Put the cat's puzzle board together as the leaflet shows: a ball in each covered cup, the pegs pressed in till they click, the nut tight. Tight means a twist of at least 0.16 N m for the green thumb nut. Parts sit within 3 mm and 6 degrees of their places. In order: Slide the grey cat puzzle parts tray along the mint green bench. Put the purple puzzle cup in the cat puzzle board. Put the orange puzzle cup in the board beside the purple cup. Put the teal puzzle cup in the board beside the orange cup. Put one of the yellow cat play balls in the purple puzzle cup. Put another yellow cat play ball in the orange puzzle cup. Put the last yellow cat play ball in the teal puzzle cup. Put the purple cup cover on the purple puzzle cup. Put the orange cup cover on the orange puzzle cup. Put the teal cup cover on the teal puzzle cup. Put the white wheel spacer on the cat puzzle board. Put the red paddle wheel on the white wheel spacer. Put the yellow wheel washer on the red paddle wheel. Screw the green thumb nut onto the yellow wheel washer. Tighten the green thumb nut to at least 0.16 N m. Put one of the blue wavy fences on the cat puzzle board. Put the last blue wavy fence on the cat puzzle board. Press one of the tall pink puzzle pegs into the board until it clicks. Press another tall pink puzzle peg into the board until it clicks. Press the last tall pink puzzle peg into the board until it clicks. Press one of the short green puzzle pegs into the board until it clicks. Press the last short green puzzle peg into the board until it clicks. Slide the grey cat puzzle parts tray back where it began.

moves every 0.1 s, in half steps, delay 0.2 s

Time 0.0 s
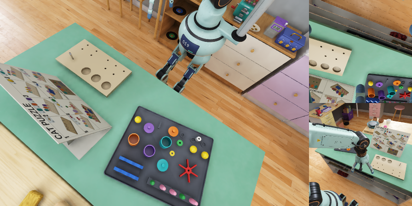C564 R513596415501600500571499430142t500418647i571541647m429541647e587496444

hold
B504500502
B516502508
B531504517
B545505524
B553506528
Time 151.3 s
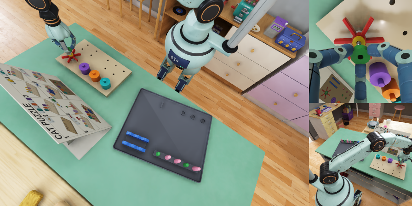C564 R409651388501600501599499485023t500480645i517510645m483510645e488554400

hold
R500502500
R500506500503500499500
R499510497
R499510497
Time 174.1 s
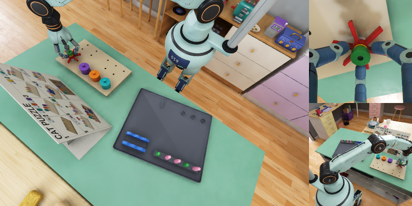C564 R409656388501600502402501481038t500473647i523514646m477514647e487557400

R500500500502390497500
R500500500500390496500
R500500500499390497500
R500500500499390497500
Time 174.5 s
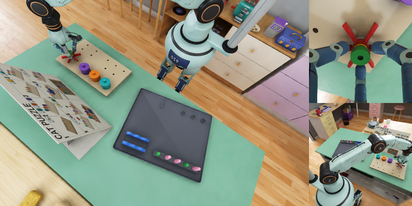C564 R409656388501600502447502415038t500473647i523514646m477514647e487557400

R500500500501390498500
R500500500501390498500
R501500498501390498500
R500500500499390497500
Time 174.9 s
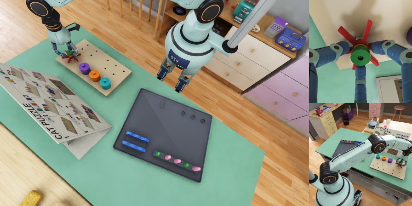C564 R409656388501600502528502404038t500473647i523514646m477514647e487558400

R500500500499388497500t500501500i500499500m501499500
R500500500501390498500t500505498i495497498m505497498
R500500500501398498500t500501500i500499500m500499500
R500500500500436500500t500504499i495497499m505497499
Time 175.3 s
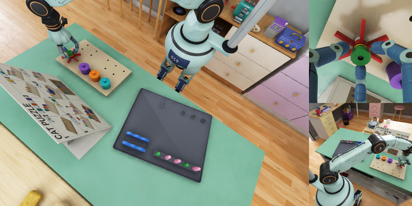C564 R409656388501600502590500456037t500473647i523513646m477513647e487558400

R500500500500476500500t500499501i501501501m499500501
hold
Rt500504501i497499501m503499501
Rm504498500
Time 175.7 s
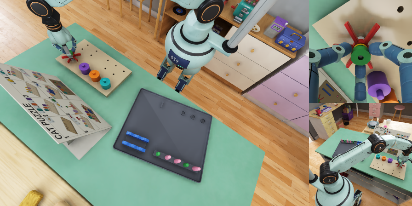C564 R409656388501600502600500494031t500476646i520511646m480511646e487557400

Rt500505500
Rt500506500i499499500
Rt500504498i495497498m505497498
Rt500507496i490494495m510495495
R500500500500508500500t500510494i486492492m514492493
R500500500500546500500i487492493
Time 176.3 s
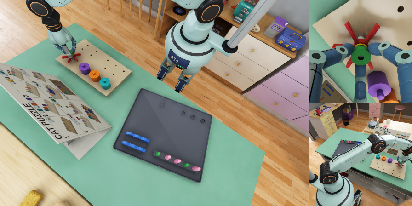C564 R409656388501600502600500494026t500480648i519511647m482511647e487558400

R500498500499588502500t500510496m512493494
R500498500499608502500
R500498500501612503500i487494494
R500498500501610503500
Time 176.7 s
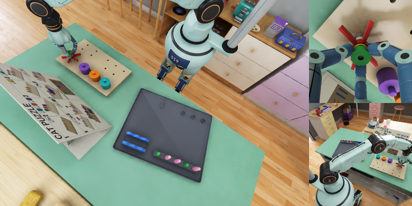C564 R409657388501600502592500461024t500481646i518510646m483510646e487558400

R502498501501610503500
R502498501499612502500
R500500500499610502500
R500498500501610503500
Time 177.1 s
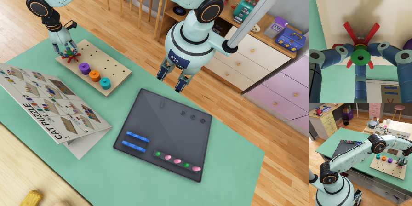C564 R409657388501600502533502405024t500481646i517510646m483510646e487558400

R501498498501610503500
R501500498499610502500
R501498498499612502500
R501498498501612503500
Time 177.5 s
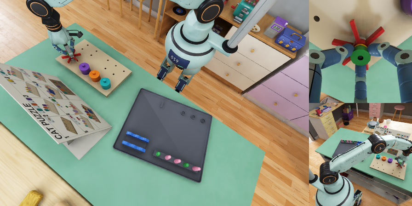C564 R409657388501600502452503412024t500480647i517510646m483510646e487558400

R501500498501610503500
R501498498500610504500
R500498500500612504500
R500500500499612502500i489493495m512492494
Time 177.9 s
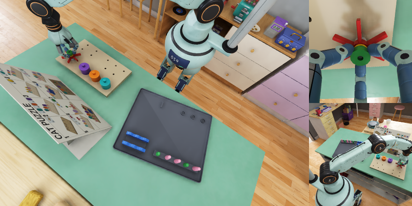C564 R409657388501600502403502477024t500481647i517510646m483510646e487558400

R498498499499610502500
R498498499501610503500
R501500498501610503500
R500500500501610503500
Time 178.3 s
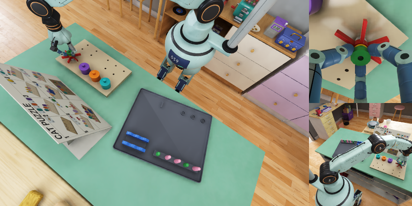C564 R409657388501600502418500557024t500481647i517510646m482510646e487558400

R498498499501612503500
R498500499501610503500
R500500500500610504500
R500498500500610504500
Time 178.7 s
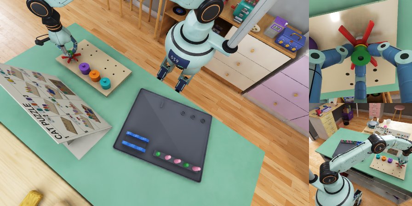C564 R409657388501600502487498599024t500481646i517511646m482510647e487558400

R500500500499612502500
R500500500499610502500
R500500500501602503500
R500500500502564501500
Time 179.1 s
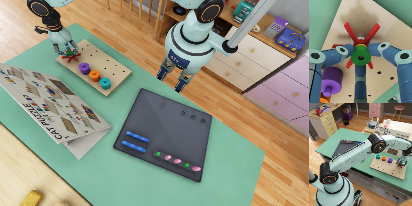C564 R409657388501600502565498576024t500481646i517510647m483510646e487558400

R500498500500522500500
hold
R500500500500500500500
hold
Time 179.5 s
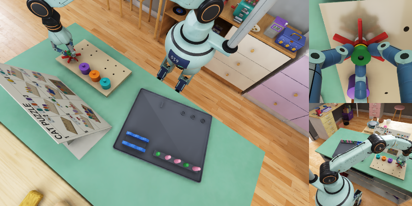C564 R409657388501600502593499536024t500481646i517510647m483510646e487558400

Rt500507497i490495496m509494496
Rt500502499i497498499m503498499
Rt500499500i501500500m499501500
Rt500497500i503502500m497502500
Rt500495500i504503500m496502500
Rt500493500i505503500m494503500
Rt500495500m496502500
Rt500498500i502501500
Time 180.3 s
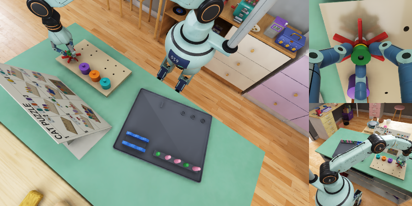C564 R409657388501600502593499536028t500478647i520511647m481511647e487558400

R500500500500492500500
R500500500500456500500
R500498500501416498500
R500500500499398497500
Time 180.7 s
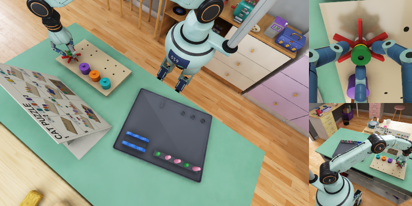C564 R409657388501600502592498538038t500473647i524514647m477514647e487558400

R500500500499396497500
R499500502501394498500
R500500500501394498500
R500500500499394497500
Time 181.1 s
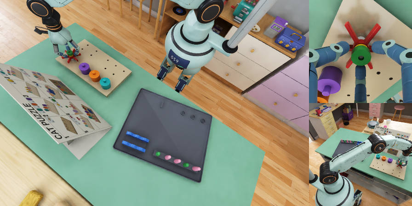C564 R409657388501600502554498584038t500473647i524514647m476514647e487558400

R500500500499396497500
R499500502499394497500
R500500500501394498500
R500500500501394498500
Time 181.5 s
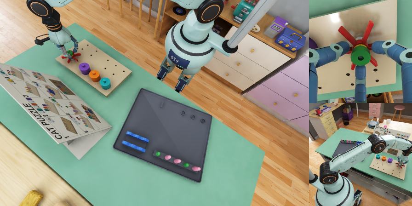C564 R409657388501600502478498597038t500473647i524514647m476514647e487558400

R500500500499396497500
R500500500499396497500
R500500500501394498500
R500500500501396498500
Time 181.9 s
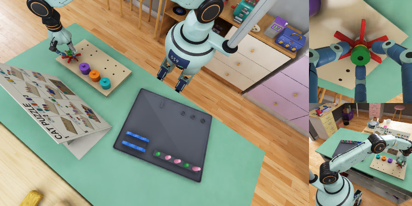C564 R409657388501600502410500543038t500473647i524514647m476514647e487558400

R500500500499396497500
R500500500499394497500
R500500500501394498500
R500500500501394498500
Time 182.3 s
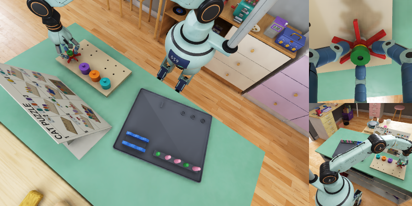C564 R409657388501600502406501466038t500473647i524514647m476514647e487558400

R498500499501394498500
R500500500501394498500
R500500500501394498500
R500500500501396498500
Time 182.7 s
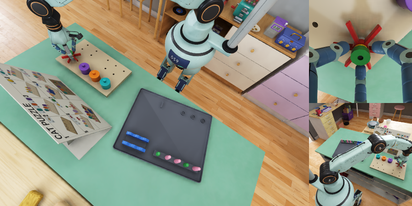C564 R408657388500600502459502409038t500473647i524514647m476514647e487558400

R500500500500394496500t500501500i498499500m501499500
R500500500500394496500t500504499i494496498m505497498
R500500500501402498500t500501500i499499500m501500500
R501500498500438500500t500504499i495497498m505497498
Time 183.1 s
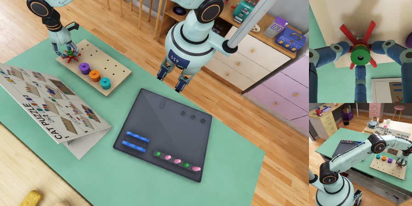C564 R409657388501600502537501407038t500473647i523514647m476514647e487558400

Rt500500501i501501501m499500501
Ri501501500
R499500502500500500500t500504501i497498501m502499501
Rt500506500m504498500
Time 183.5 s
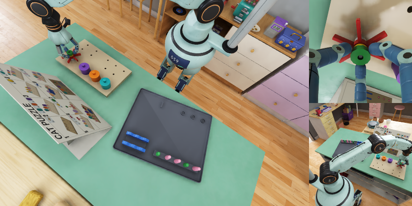C564 R409657388501600502575501434030t500477646i519511646m480511645e487558400

Rt500506499
Rt500501499i499500499m504498500
Rt500503498i497498498m502499499
Rt500507497i492495496m506496497
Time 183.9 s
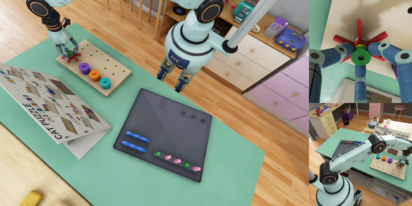C564 R408657388501600502575501434026t500479647i519511647m482510647e487558400

Rt500511496i487492495m510494495
Rt500509497i490494496m508496496
R501500498500508500500
R501500498500544500500
R501500498499584502500
R500500500501604503500t500510496i489495495m508494496
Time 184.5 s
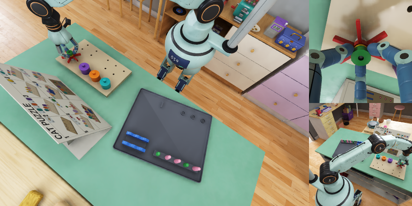C564 R409657388501600502571501429024t500480647i518510647m483510646e487558400

R500500500501608503500i487494494m509494495
R501500498501608503500t500512495i486494493m511493494
R501500498499600502500
R498500499499564502500i487494494
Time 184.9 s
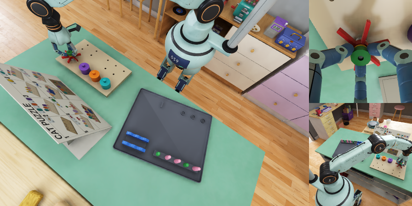C564 R409657388501600502502502400024t500480647i518509647m483510646e487558400

Rt500511495
hold
hold
R498498499500512500500t500516493i482491491m516490491
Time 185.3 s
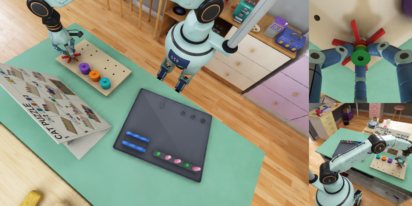C564 R409657388501600502464502407023t500480647i517509646m483510646e487558400

R498498499500526500500t500517492i481490490m517489490
R498498499499532502500
R498498499499532502500i480491490
R498498499499530502500
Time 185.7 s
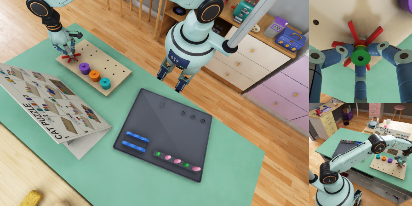C564 R409657388501600502453503412023t500480647i517509646m483510646e487558400

R498498499501530503500
R498498499502532501500
R498498499500532500500
R498498499499532502500
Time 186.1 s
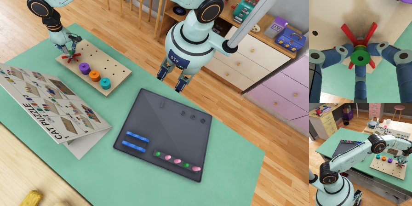C564 R409657388501600502433502426023t500481647i517509646m483510646e487558400

R500498500499532502500
R498498499499530502500
R498498499500530500500i479494490m515486490
R498498499500532500500i478496490m515485490
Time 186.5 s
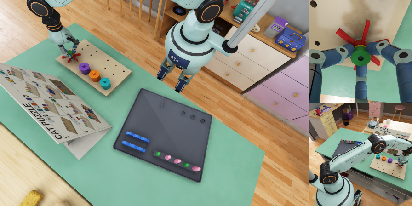C564 R409657388501600502419502441022t500481646i518507646m484511646e487558400

R498500499501532503500
R500498500501524503500
R498498499500516500500i477498490m514484490
R498500499500512500500
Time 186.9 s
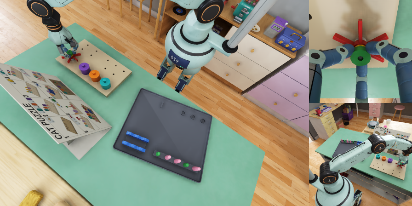C564 R409657388501600502407501464022t500481646i518506646m485512646e487558400

R500500500500498500500i476499490m513482490
hold
hold
hold
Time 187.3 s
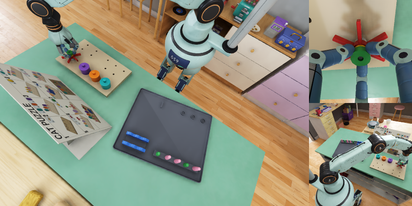C564 R409657388501600502406502466022t500481646i518507646m484512646e487558400

Ri476500489m513481489
Rt500511495i483499493m511487493
Rt500503499i495500499m503496499
Rt500499500i501500500m499501500
Rt500497500i503502500m497501500
R500500500500500500500t500495500i504504500m495502500
Rt500491500i506507500m491503500
Rt500493500i505506500m494502500
Rt500496500i503504500m496500500
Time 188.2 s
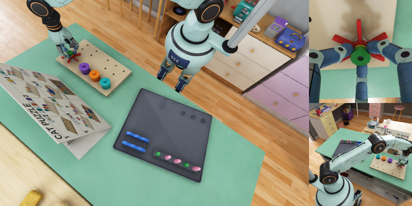C564 R409657388501600502406502466027t500479647i521507647m482513646e487558400

Ri500502500
hold
hold
hold
R500486500
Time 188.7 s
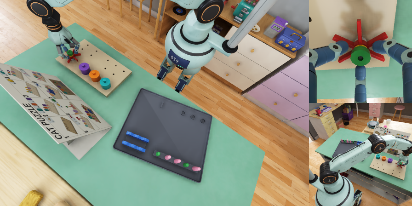C564 R409657388501600502406502466041t500471647i525514647m475514646e487558400

R501472498
R512466488500498500500
R525468475500496500500t500505500i496498500m504498500
R541472452500492500500t500504499i495497499m504497499
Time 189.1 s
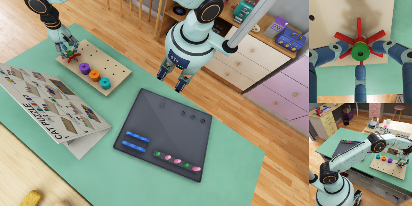C564 R409653387501600502406502466041t500471647i525514647m475514646e487556400

R557478434500490500500t500504500i496498500m503498500
R566484423500486500500t500505498i494496498m506496498
R571488419498484499500t500499500i501500500m500501500
R571492419499484497500t500505498i493496497m507496497
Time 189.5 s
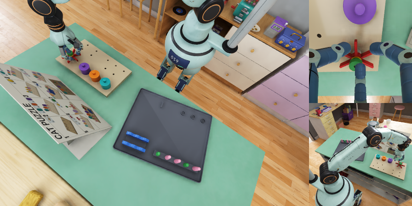C564 R419647376500600502408501460032t500476646i520512646m479512646e493546395

R572494417499482497500t500499501i502501501m498501501
R569496418498480499500
R571496419498478499500m497502502
R571496419501478498500
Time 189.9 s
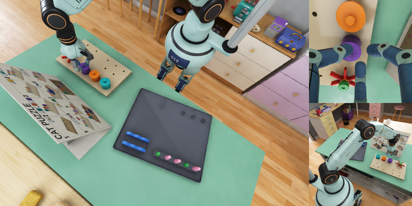C564 R433646361501600502414501450024t500479645i517510645m483510645e502537386

R569498418500478500500
R571500419498478499500
R571500419499478497500
R569500418498478499500
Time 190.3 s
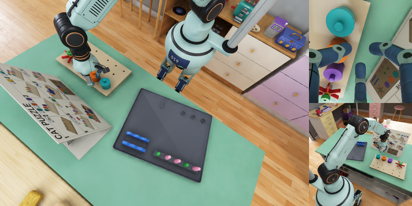C564 R450645341500600502425501434031t500477647i520512646m480512647e511532378

R571502419498478499500
R571504419498478499500
R571504419498478499500
R571504419498478499500
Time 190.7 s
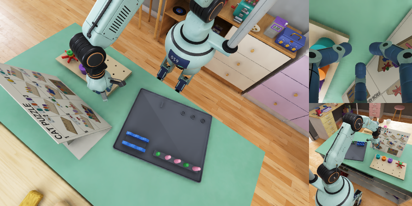C564 R466645323500600501437501422031t500477647i520512646m480512647e518531370

R571506419498478499500
R571508419498480499500
R569508418498482499500
R570512416498484499500
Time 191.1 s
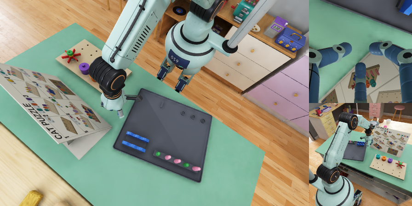C564 R480646307500600501449501414031t500477647i520512646m480512647e525533362

R568516420498484499500
R563520428498486499500
R555524437498490499500
R534528460
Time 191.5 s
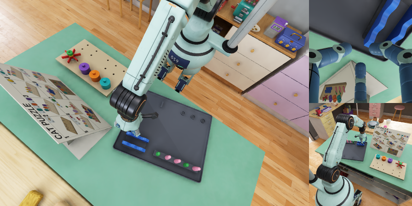C564 R497649288501600500462501408031t500477647i520512646m480512647e532538353

R517526480500498500500
R504514493
R503506499498498499500
hold
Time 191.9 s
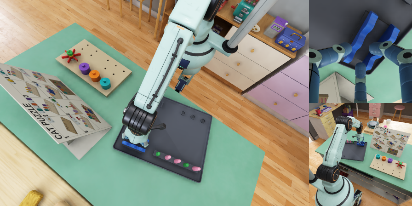C564 R504655280501600501465501406031t500477647i520512646m480512647e535544347

hold
R498510499
R500520500502500501500
R500532500
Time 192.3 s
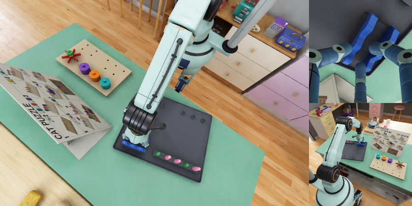C564 R504655280501600500466500406031t500477647i520512646m480512647e535544347

R501538498
R500532500t500504499i495498498m505497498
R500520500t500503500i498499500m502498500
R500512500t500504499i495497498m505497498
